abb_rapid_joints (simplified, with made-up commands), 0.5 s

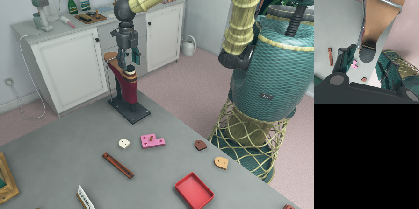R joints 157 -4 -56 111 23 -61 -135, 482 -611 311, -1 -1 -100, -94 34 0, 64. Torso joints 482. Camera 1185 -94 804, -67 -35 -65, -47 88 1
MoveAbsJ [157.5,-3.9,-56.3,110.8,23.2,-61.4,-135.5], v10, fine, tool0;
g_MoveTo 64.0;
Set_torso [481.7];

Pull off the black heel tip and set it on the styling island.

MoveAbsJ [156.7,-3.5,-55.9,111.8,24.0,-59.5,-136.0], v40, fine, tool0;
g_MoveTo 63.4;
